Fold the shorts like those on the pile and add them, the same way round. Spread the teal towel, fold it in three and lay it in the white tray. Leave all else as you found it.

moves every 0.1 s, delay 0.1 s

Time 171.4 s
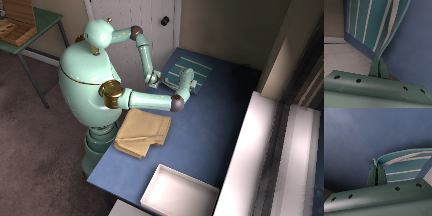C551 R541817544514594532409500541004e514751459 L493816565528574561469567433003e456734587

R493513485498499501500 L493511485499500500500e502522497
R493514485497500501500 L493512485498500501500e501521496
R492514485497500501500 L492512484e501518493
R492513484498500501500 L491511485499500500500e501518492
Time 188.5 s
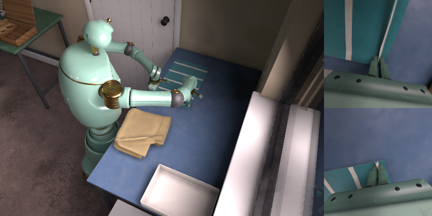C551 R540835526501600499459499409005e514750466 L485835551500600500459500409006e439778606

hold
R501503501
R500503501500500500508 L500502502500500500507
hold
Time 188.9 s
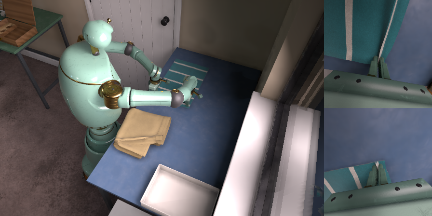C551 R540835526500600499459499409005e514750467 L485835551500600500459500409006e439778606

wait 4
R500500501 L501500502
R500497502 L501497502501499500500
R501491502500500499500 L501491502
R501485503 L501486502
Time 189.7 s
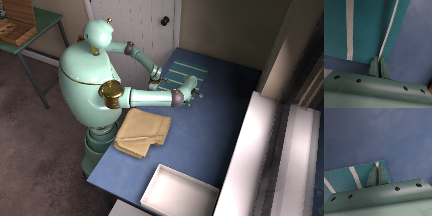C551 R540835526500600499459499409005e514750467 L486834552500600500459500409005e439777606

R501483504500500498500 L501484503
R501484505500500498500 L502484504
R502485505499500497500 L503485505
R503485506498500497500 L503485506501500499500
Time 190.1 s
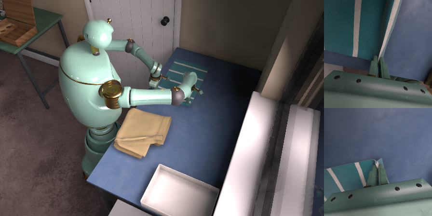C551 R541828528503600499459500409005e514746467 L486828553500600500459500409005e440773608

R503485507498500497500 L503485507
R503485509498500496500 L504486509500500500500
R504486510498500496500 L504487510
R504488510499500497500 L504488510
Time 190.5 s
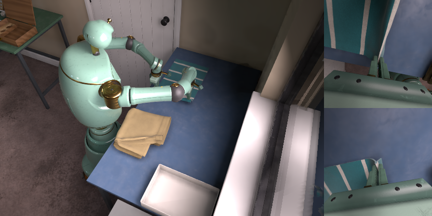C551 R543822531508600496459500409005e514742470 L488821556500600501459501409005e441768610

R504491508499500497500 L503490508
R502494505 L502494505
L501497503
hold
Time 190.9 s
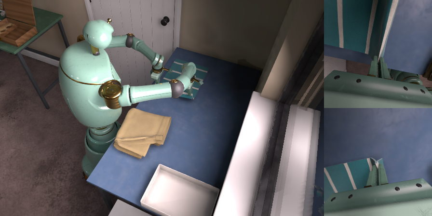C551 R544818535512599494459500409005e513739474 L489817560500600501459501409005e441765612

hold
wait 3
L499500499
R500499500
hold
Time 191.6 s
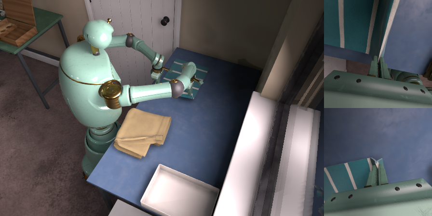C551 R544818535512599495459500409005e513739474 L490817560500600501459501409005e441765613

hold
hold
B501501500
B503502500
B506505500
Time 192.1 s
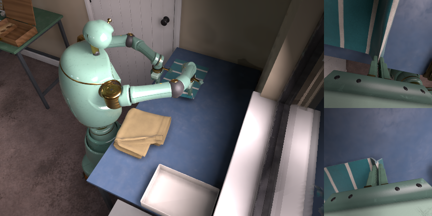C551 R544817535512599495459500409005e513739474 L490817560500600501459501409005e441765613

B510508500
B514511500
B516513500
B518514500
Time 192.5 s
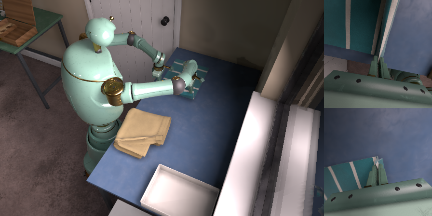C551 R547817541512599495459500409005e516739479 L492817566500600501459501409005e443765618

B520515500
B521517500
B522517500
B522517500
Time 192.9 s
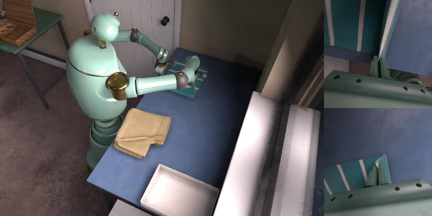C551 R551818551512599495459500409005e520739489 L497817576500600501459501409005e447765627

B521516500
B519515500
B517514500
B515512500
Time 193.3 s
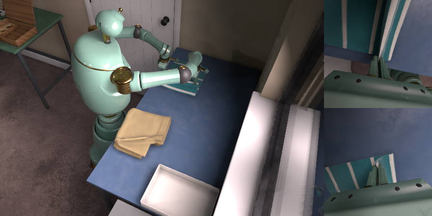C551 R556818561512599494459500409005e525739499 L501817586500600501459501409005e452765638

B512509500
B509507500
B506504500
hold
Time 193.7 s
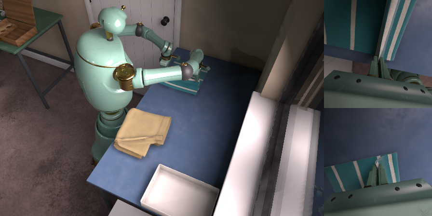C551 R559818567512599494459500409005e527739506 L504817592500600501459501409005e455765644

hold
hold
hold
hold
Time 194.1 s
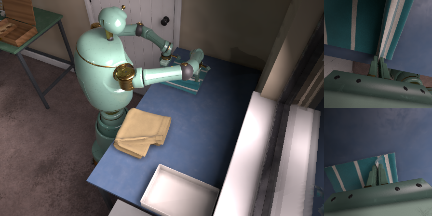C551 R559817567512599495459500409005e528739506 L504817592500600501459501409005e455765645

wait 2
R499498499 L499499499
R499497498 L499497498
R498496496 L498495496
R497494495 L497494495
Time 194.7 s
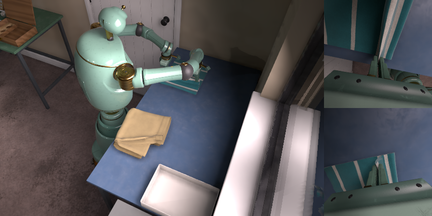C551 R559817567512599495459500409005e528739506 L504817591500600501459501409005e456765644

R495493493 L496493493
R494492491 L495492491
R494492489 L494491489
R494492488 L494492488
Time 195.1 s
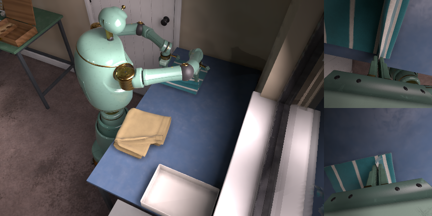C551 R557814564512599495459500409005e528737502 L503814589500600501459501409005e457763644

R493493486 L493493486499501501500
R492494485 L492494485
R494496488 L493496488500500500500
R496499492 L496499492
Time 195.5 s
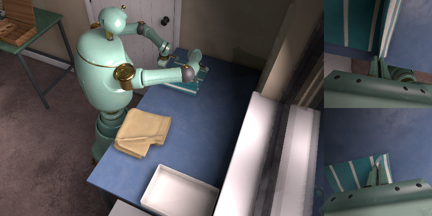C551 R554811558512599495459500409005e528734495 L500811583500600500459500409005e459760642

R500504500 L500505500
R503510507 L503510507
R504513511500500499500 L504512511
R505512512 L505512511
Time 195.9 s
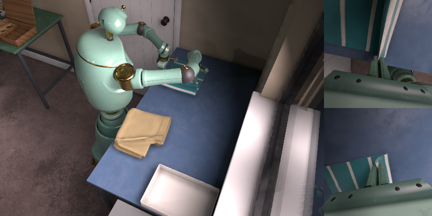C551 R554813557512599494459500409005e528735495 L500813582500600500459500409005e459761641

R505511511 L505512510
R504511510 L505511510
R504510510 L505510511
R504510510 L504510510e494511502
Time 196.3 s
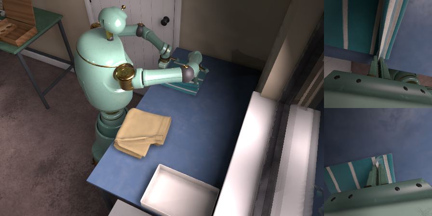C551 R556819562513599494459500409005e528739501 L502818587500600500459500409005e457765643

R504510511 L504511510
R504511510 L504511510
R504511510 L504511510
R504511509 L504511509
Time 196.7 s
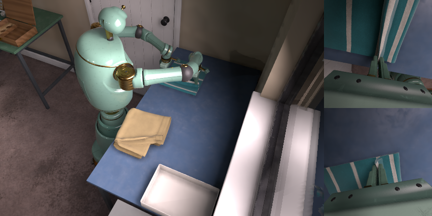C551 R558824567513599494459500409005e528743507 L504823591500600500459500409005e454769643

R504509509 L504510509
R503509508 L503509508
R503507506 L503508506
R502506505 L502506504
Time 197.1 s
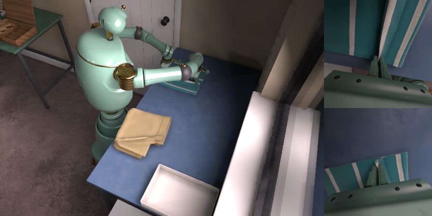C551 R560828571513599494459500409005e527747512 L506828595500600500459500409005e453772644

R502504503 L501503503
R501502502 L501502502
L500501501
hold
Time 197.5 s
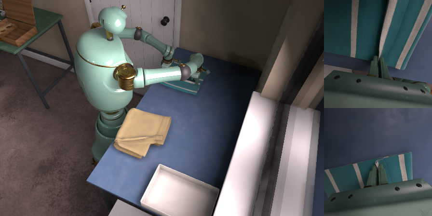C551 R561830572513599494459500409005e526748515 L506830597500600500459500409005e452773644

hold
hold
R499499500500500500514 L500499500500500500514
R499499500500500500507 L500499500500500500507
hold
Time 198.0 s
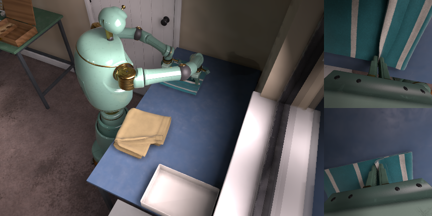C551 R561831572513599495459500409020e526748515 L506830597500600500459500409016e452773644

hold
R500499500500500500519 L499500500500500500519
hold
R500499500500500500520 L500500500500500499531
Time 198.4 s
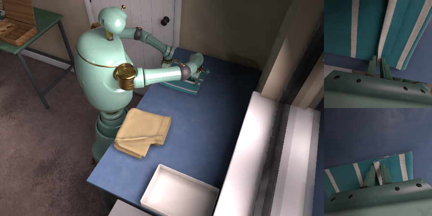C551 R561830573513599495459500409031e526748515 L506830597500600500459500409020e452773644

hold
R500499501500500500519 L500499500500500500519
hold
R499499500500500500509 L500499501500500500509
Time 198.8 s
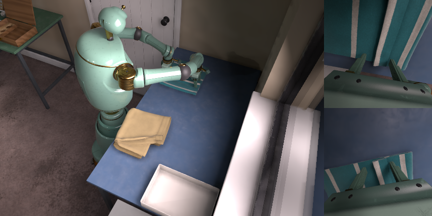C551 R561830573513599494459500409070e526748515 L507830597500600500459500409070e452774644

hold
L499500500
R500500500
hold
hold
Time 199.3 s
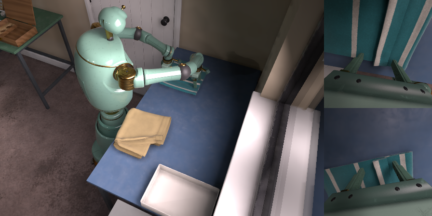C551 R561830573513599494459500409079e526748515 L507830597500600500459500409079e452774644

hold
R498499500 L502499499
R495499501 L504499498
R493500502500500501500 L506500496
R491501503 L507501495
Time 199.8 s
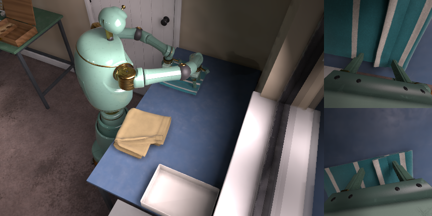C551 R560830573513599494459500409079e526748515 L508830597500600500459500409079e452773643

R491502504500500501500 L508502495
R492502503 L507502496
R492503503500500501500 L507503496
R492504503501500501500 L506504497
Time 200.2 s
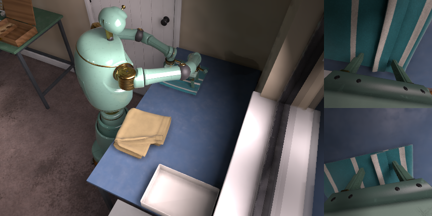C551 R556831575511599494459500409079e526749516 L511831595500600500459500409079e454774640

R494504503501500501500 L505504497
R496503501 L503503498
R498501501500500501500
R499500500 L500500500
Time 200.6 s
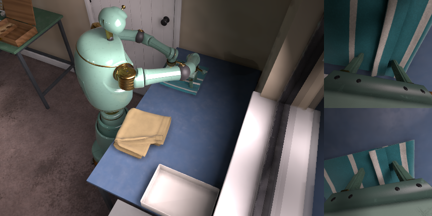C551 R554833576510599495459500409079e525750516 L513833594500600500459500409079e456774637

hold
hold
hold
B501501500
B505504500
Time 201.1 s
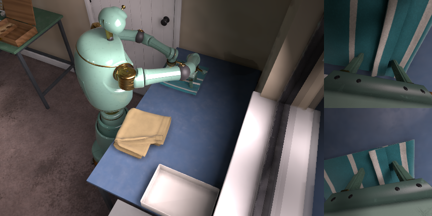C551 R554833576509599495459499409079e525750516 L513833594500600500459500409079e456775637

L500500500 B510507500
B514510500
B516513500
B518514500
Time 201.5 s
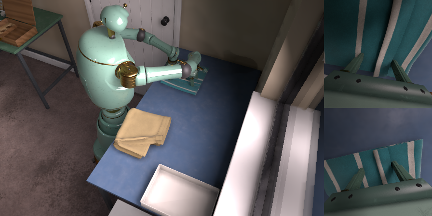C551 R557833581509599495459499409079e527750520 L516833600500600500459500409080e458775642

B518514500
B516512500
B512509500
B508506500
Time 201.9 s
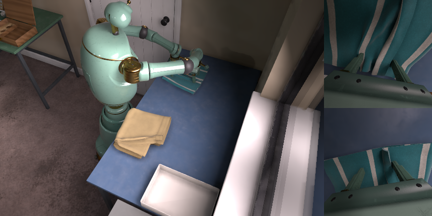C551 R560833589509599495459499409079e531750529 L520833608500600500459500409079e462775650

hold
hold
hold
hold
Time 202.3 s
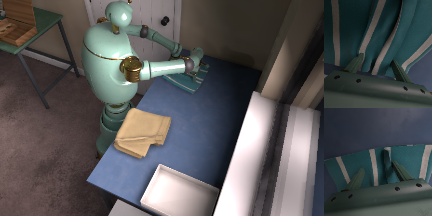C551 R561833591509599495459499409079e532750531 L520833609500600500459500409079e463775652

hold
hold
L499499499
L499500498
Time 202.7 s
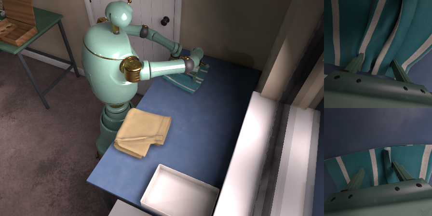C551 R561833591509599495459499409079e532750531 L520833609500600500459500409079e463775652

L498500496
L496500494
L495500492
L495500492
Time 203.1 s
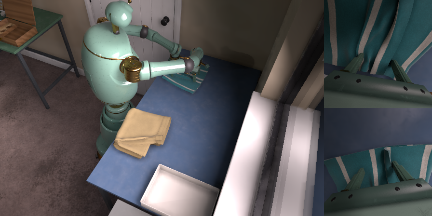C551 R561833591509599495459499409079e532750531 L519833607500600500459500409079e463775652

L495500491
L495500491
L496499491
L496499491
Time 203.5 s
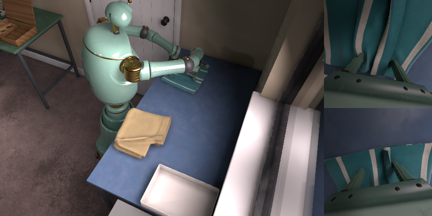C551 R561833591509599495459499409079e532750531 L518834603500600500459500409079e463775651

L495500491
L495500491
L495499492
L495499492
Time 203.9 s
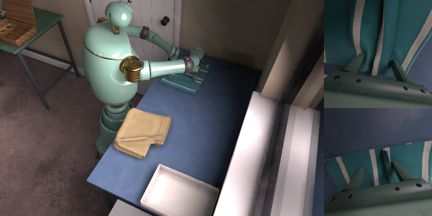C551 R561833591509599495459499409079e532750531 L516833600500600500459500409079e464775650

L496500491
L496500491
L496500492
L496499493
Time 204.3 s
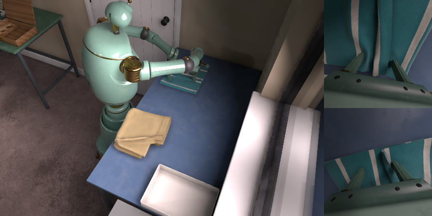C551 R561833591509599495459499409079e532750531 L514833596500600500459500409079e464775648

L497499495
L498500497
hold
hold
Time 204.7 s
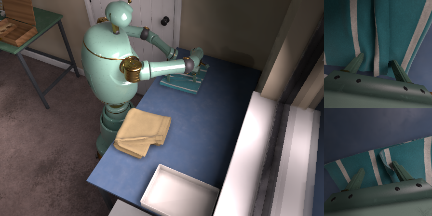C551 R561833591509599495459499409079e532750531 L513834594500600500459500409079e465776647

hold
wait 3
L500498499501500500500
L499497499502500499500
L499496499503500498500
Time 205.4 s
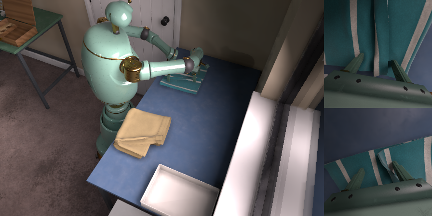C551 R561833591509599495459499409079e532750531 L513833594500600501459501409079e465775647

L500495500505500498500
L501495502506500497500
L502496506507500497500
L503498508505500498500
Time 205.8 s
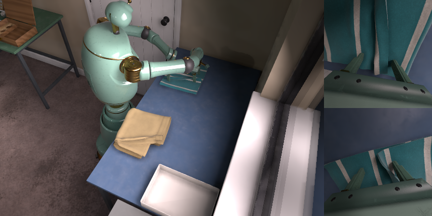C551 R561833591509599495459499409079e532750531 L514831595504600508459509409079e466773646

L504499508503500499500
L504500508
L504499509
L504499509
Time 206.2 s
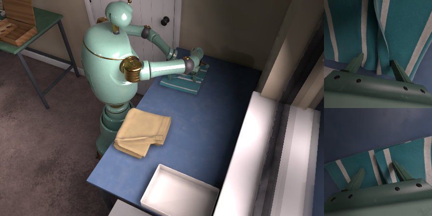C551 R561833591509599495459499409079e532750531 L515831598505599513459514410079e467772647

L504500510
L504500510
L505500511
L505499512
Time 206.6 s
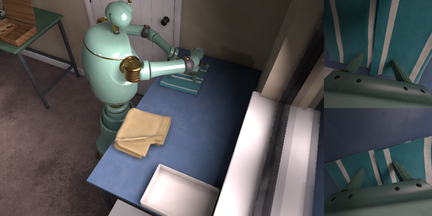C551 R561833591509599495459499409079e532750531 L517831603505599512459513410079e466772649

L505499512
L505499511
L505500510
L503500507
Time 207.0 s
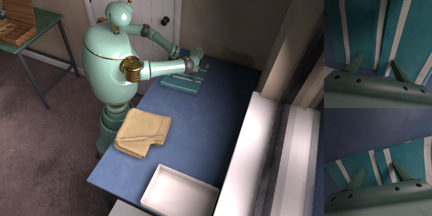C551 R561833591509599495459499409079e532750531 L520831608505599512459513410079e465771651

L501500504
L500499502
L500499501
hold
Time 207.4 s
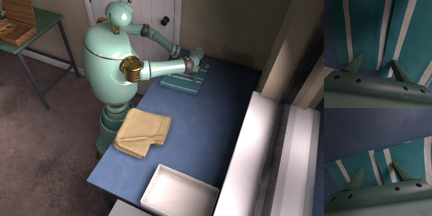C551 R561833591509599495459499409079e532750531 L520831610505599512459513410079e465771652

hold
R500497500500498499500 L499497500500498500500
R500494500500497499491 L499495500499497500491
R500492500500496499500 L498494500497496501500
R500492501499496498488 L497494500496496501483
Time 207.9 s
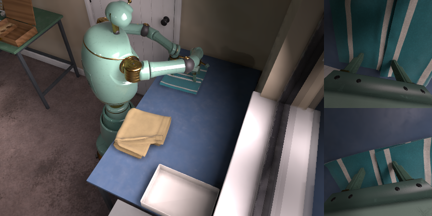C551 R561832591510599495461500408070e532749531 L520830610505599512461513409075e465771652

R500492503499498498500 L495495501496498501500
R500493504499501498488 L493497503496500502488
R501495505499502497500 L490498505496501502500
R501497506499502497494 L488499505496502502494
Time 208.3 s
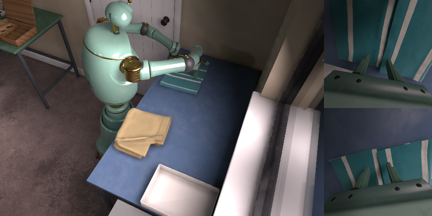C551 R561829592513599495464500407046e532747532 L518828611503600506464507407046e463770655

R500498505 L488499505496502502500
R500498504500501499500 L490499504
hold
R499499501
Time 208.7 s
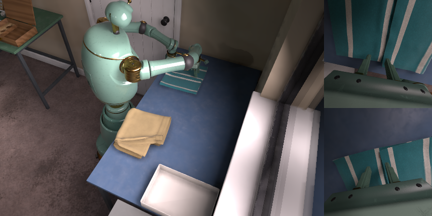C551 R562828594516599493462500408040e532746534 L514828613501600501462501408040e459771660

L499500500499500500500
hold
L500500500500500500500
hold
